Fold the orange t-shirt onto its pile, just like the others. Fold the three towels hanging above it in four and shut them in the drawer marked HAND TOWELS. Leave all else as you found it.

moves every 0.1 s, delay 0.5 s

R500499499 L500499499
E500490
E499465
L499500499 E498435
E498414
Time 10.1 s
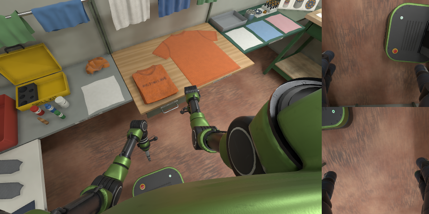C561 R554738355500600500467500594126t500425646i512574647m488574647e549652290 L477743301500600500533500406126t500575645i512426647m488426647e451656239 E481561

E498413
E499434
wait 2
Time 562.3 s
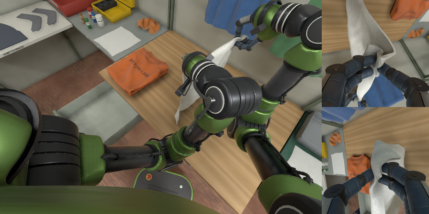C561 R569579356488581557557553437000t500492643i512508645m488509645e579626293 L530587331518567572427460555001t500510643i512493644m488491645e507638272 E515560

hold
hold
hold
L498499499
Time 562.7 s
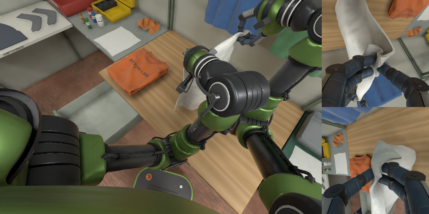C561 R568575356488580558557554438000t500492643i512508645m488509645e580623295 L530583331517567573426460554001t500510643i512493644m488491645e510635272 E515560

R498499499 L497499498
hold
hold
hold
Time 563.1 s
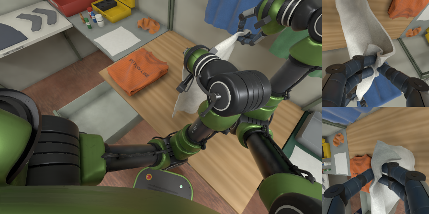C561 R568574356488580558557554438000t500492643i512508645m488509645e580623295 L530583331517567573426460554001t500510643i512493644m488491645e510635272 E515560

hold
hold
hold
hold
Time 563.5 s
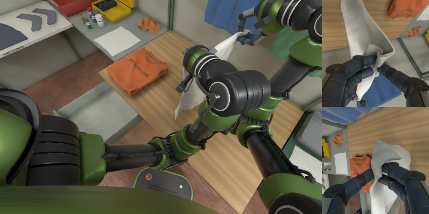C561 R568574356488580558557554438000t500492643i512508645m488509645e580623295 L530583330517567573426460554001t500510643i512493644m488491645e510635272 E515560

hold
hold
hold
hold
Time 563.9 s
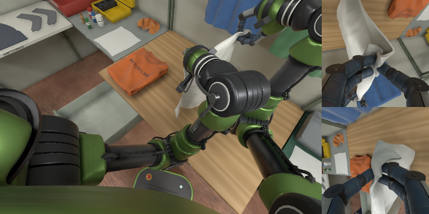C561 R568574356488580558557554438000t500492643i512508645m488509645e580623295 L530583330517567573426460554001t500510643i512493644m488491645e510635272 E515560

hold
hold
hold
hold
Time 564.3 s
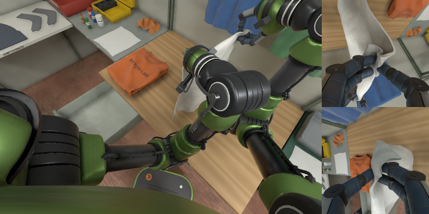C561 R568574356488580558557554438000t500492643i512508645m488509645e580623295 L530583330517567573426460554001t500510643i512493644m488491645e510635272 E515560

hold
hold
hold
hold
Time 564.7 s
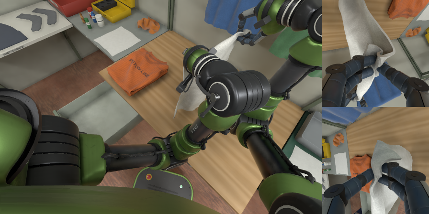C561 R568574356488580558557554438000t500492643i512508645m488509645e580623295 L530583330517567573426460554001t500510643i512493644m488491645e510635272 E515560

hold
hold
hold
hold
